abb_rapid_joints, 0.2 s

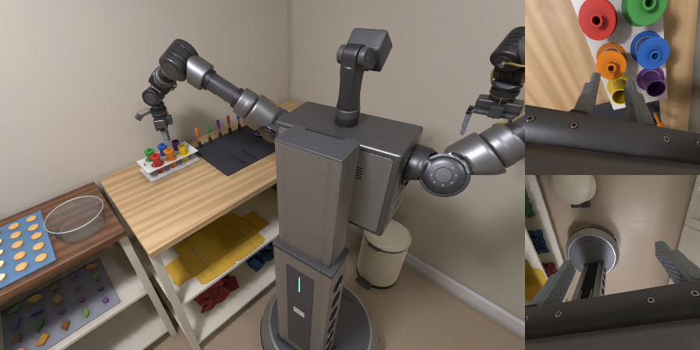R joints -31 140 54 119 -75 40 160, 426 -309 272, 0 0 -100, 0 -100 0, 110. L joints 31 137 -96 84 -40 43 16, -58 788 155, -1 0 -100, 63 78 0, 34. Torso joints 685. Base. Camera -635 -289 754, 60 54 -59, 63 -77 -7
T_ROB_R: MoveAbsJ [-31.2,140.3,54.1,118.5,-75.5,40.1,159.8], vmax, fine, tool0;
T_ROB_R: g_MoveTo 110.0;
T_ROB_L: MoveAbsJ [31.4,137.4,-95.5,84.2,-40.0,43.2,16.4], vmax, fine, tool0;
T_ROB_L: g_MoveTo 33.7;
Set_torso [685.4];
Set_base [0.0,0.0,0.0];

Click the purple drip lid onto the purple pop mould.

T_ROB_R: MoveAbsJ [-31.3,140.4,54.2,118.5,-75.4,40.1,159.9], vmax, fine, tool0;
T_ROB_L: MoveAbsJ [26.6,140.2,-87.6,87.6,-42.4,45.0,20.1], vmax, fine, tool0;
